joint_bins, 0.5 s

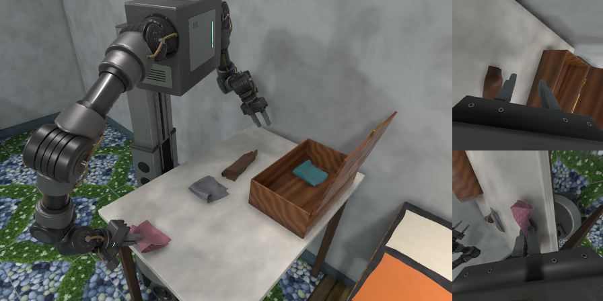R joints 14 73 -125 78 51 36 -49, 112 -479 45, 31 70 -64, -25 -59 -77, 4. L joints -1 27 -40 139 -31 -104 -28, 344 188 181, 53 10 -84, 83 -27 49, 45. Torso joints 915. Base. Camera 563 -957 822, -27 78 -57, 94 35 4

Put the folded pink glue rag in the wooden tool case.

148 165 152 192 48 90 82 5 128 128 128 128 128 128 128 105 128 128 128 128
